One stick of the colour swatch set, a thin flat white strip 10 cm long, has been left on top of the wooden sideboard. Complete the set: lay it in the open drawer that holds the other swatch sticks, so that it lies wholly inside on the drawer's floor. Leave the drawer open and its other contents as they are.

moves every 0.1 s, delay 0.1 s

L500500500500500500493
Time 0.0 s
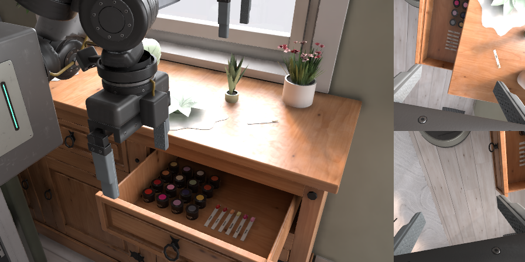C533 R482579350500600500546500589110e417493326 L522560449500600500546500589110e465494478

L503505504500499500500
L507512510500496500486e502503504
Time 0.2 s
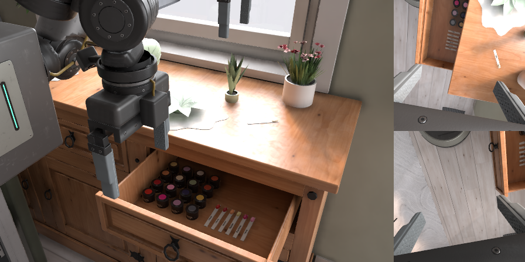C533 R482579350500600500546500589110e417493326 L523560450500600500546500589110e465494478

L512522518500493500500e506507509
L517531524500491500493e512515515
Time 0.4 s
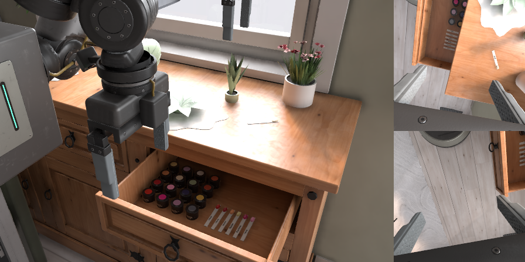C533 R482580350500600500546500589110e417493326 L525563452500600500542500591096e466495479

L520537527500490500500
R500500500 L521540528500490500493
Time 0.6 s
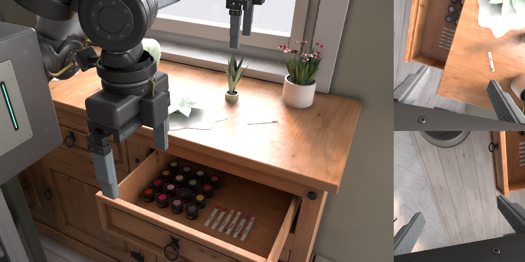C533 R482580350500600500546500589110e417493326 L528570458500600500536500593089e468497481

L520540527500490499500
L518540526500489499494
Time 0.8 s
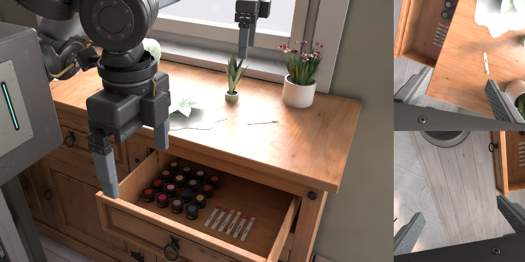C533 R482580350500600500546500589110e417493326 L533579464499600500529500596082e473503485

L516540524500489499500
L517541523500489500493
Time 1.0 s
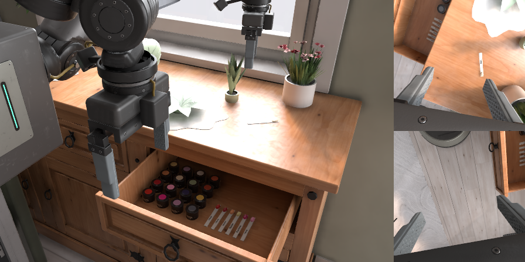C533 R482580350500600500546500589110e416493326 L537588469500600500521500598076e476508489

L517543523500490500500
L516544522500490499493
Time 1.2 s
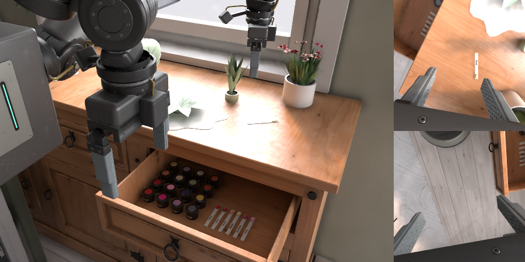C533 R482579350500600500546500589110e416493326 L540597474499600500513500599069e480514492

L514544520501489499500
L513545519501489499493
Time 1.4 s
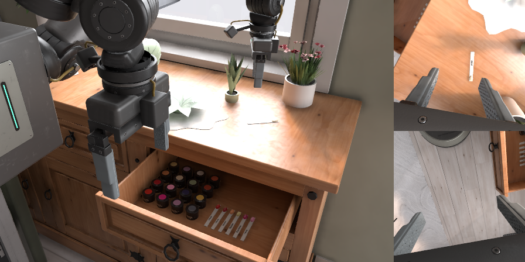C533 R482580350500600500546500589110e416493326 L544607479500600500505500600062e484520494

L513545517500490499500
L512544515500490500500
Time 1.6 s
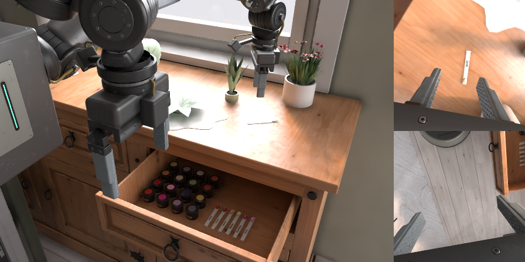C533 R482579350500600500546500589110e416493326 L546616483500600500497500600055e487526496

L510537513500491500500
L506527509500494499500
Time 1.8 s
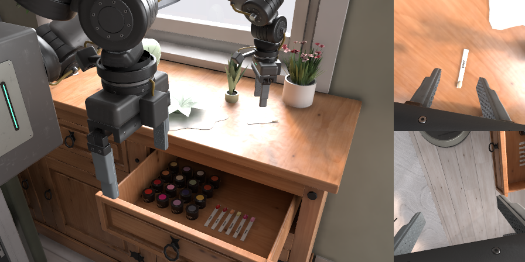C533 R482579350500600500546500589110e416493326 L549626486499600500489500599055e490532496

L503514504500497499500
L500505501
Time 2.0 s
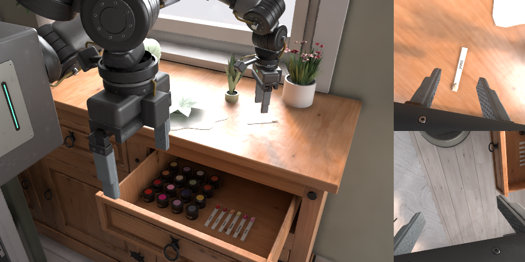C533 R482580350500600500546500589110e416493326 L550631488500600500486500599055e492536497

hold
L500499499
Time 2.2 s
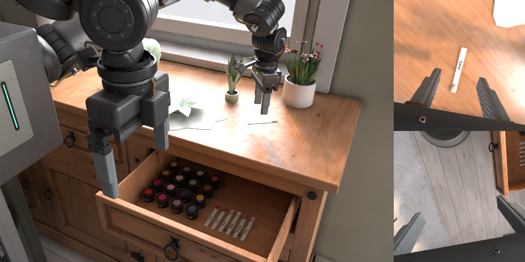C533 R482579350500600500546500589110e416493326 L550631488500600500485500599055e493537497

hold
hold
L504507501500500500480
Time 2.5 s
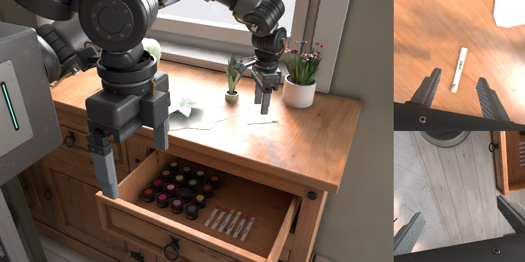C533 R482580350500600500546500589110e416493326 L550631488500600500485500599055e492537497

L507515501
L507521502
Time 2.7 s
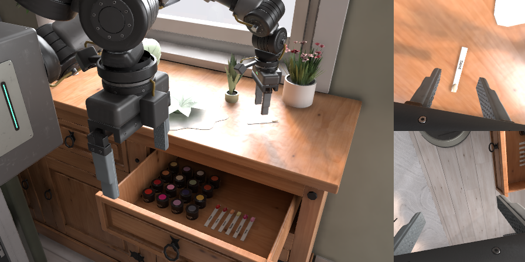C533 R482579350500600500546500589110e416493326 L551632488500600500485500599055e493537496

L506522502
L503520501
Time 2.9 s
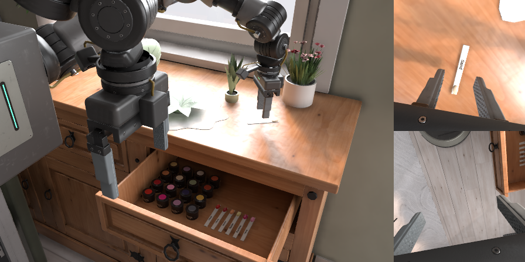C533 R482579350500600500546500589110e416493326 L552637489500600500485500599038e495540495

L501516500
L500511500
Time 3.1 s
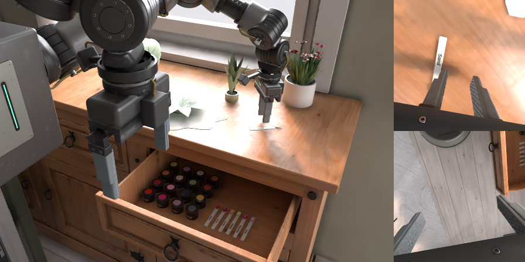C533 R482580350500600500546500589110e416493326 L553641489499600500485500599035e497543494

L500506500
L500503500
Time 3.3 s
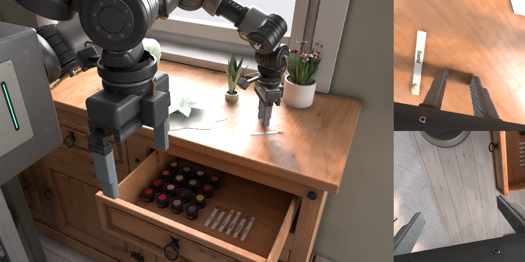C533 R482579350500600500546500589110e416493326 L553644489500600500485500599035e497544494

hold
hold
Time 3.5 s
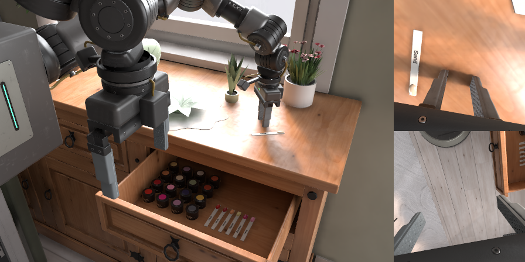C533 R482579350500600500546500589110e416493326 L553644489500600500485500599035e497545494

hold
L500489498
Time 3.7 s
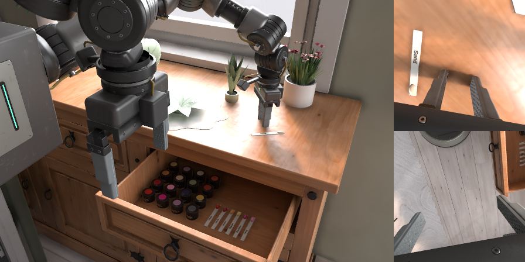C533 R482579350500600500546500589110e416493326 L553645489500600500485500599035e497545495

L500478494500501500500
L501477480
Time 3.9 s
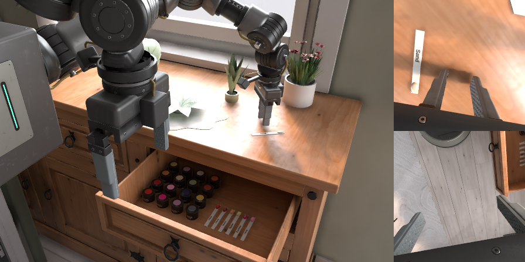C533 R482580350500600500546500589110e416493326 L554642489500600500485500599035e497544495

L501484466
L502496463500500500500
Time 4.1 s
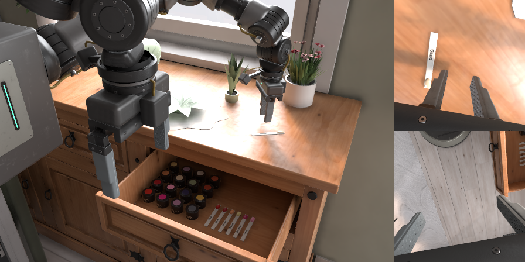C533 R482579350500600500546500589110e417493326 L554637483500600500486500599035e497541493

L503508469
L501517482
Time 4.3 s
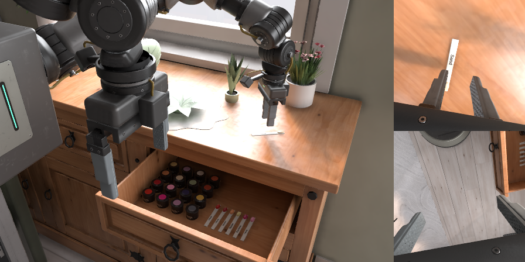C533 R481579350500600500546500589110e416493326 L554637475500600500486500599035e498539490

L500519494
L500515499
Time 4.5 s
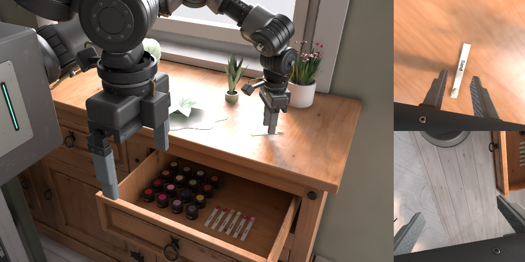C533 R482580350500600500546500589110e416493326 L555641472500600500486500599035e500541488

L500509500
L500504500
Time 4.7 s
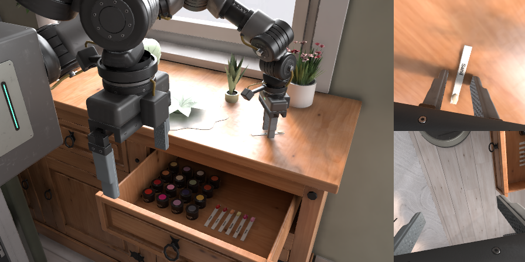C533 R482579350500600500546500589110e416493326 L555644473500600500486500599035e501543487

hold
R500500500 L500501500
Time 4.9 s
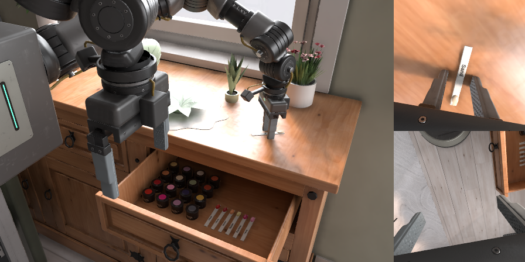C533 R482579350500600500546500589110e416493326 L555645473500600500486500599035e501543487

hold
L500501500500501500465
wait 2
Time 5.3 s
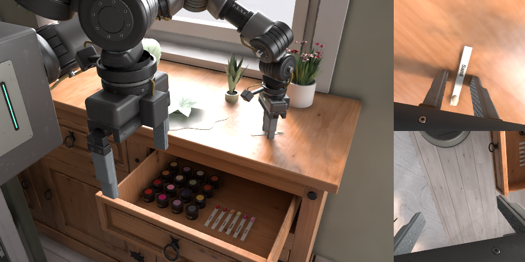C533 R482579350500600500546500589110e417493326 L555645473500600500487500599034e501543487

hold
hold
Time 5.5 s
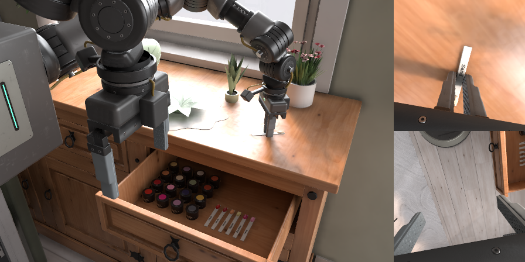C533 R482580350500600500546500589110e416493326 L555645472500600500487500599010e501543487

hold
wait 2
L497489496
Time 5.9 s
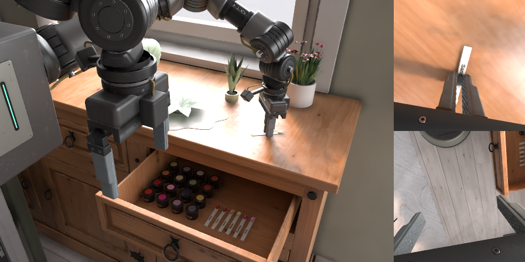C533 R482579350500600500546500589110e416493326 L555645472500600500487500599010e501543487

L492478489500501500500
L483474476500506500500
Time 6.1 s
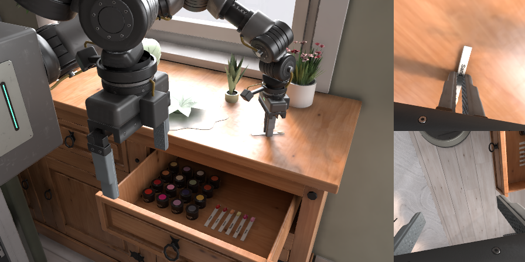C533 R482580350500600500546500589110e416493326 L554643472500600500487500599010e501542488

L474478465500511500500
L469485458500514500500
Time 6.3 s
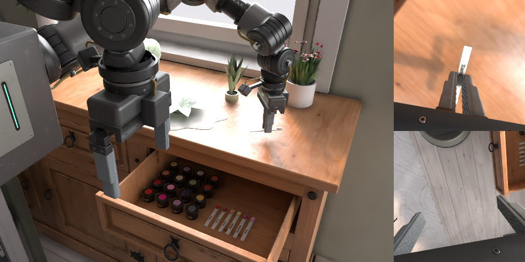C533 R482580350500600500546500589110e417493326 L551638468500600500491500600010e499538488

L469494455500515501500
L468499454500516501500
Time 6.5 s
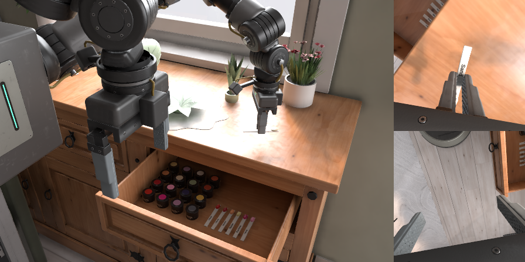C533 R481579350500600500546500589110e417493327 L545634459501600500501500600010e497534488

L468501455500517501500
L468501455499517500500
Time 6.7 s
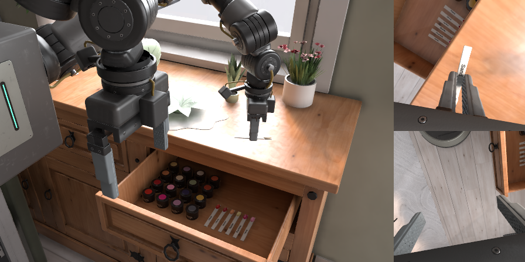C533 R482579350500600500546500589110e416493326 L538634449501600500513499599010e498532485

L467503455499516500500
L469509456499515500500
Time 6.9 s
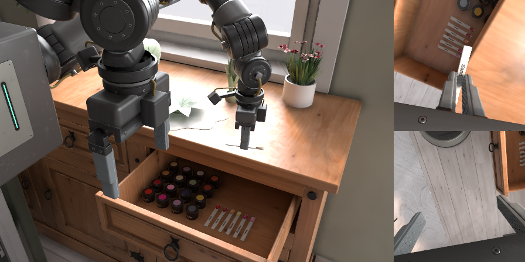C533 R482580350500600500546500589110e417493327 L531634439501600500525500597010e499530481

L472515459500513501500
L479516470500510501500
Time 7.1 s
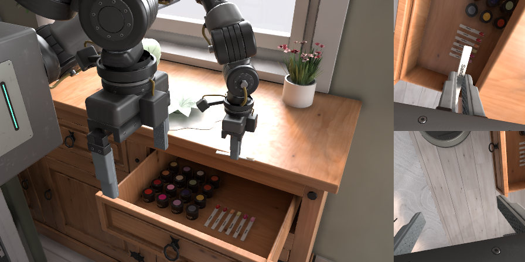C533 R482579350500600500546500589110e416493327 L524636430501600500536500593010e501529475

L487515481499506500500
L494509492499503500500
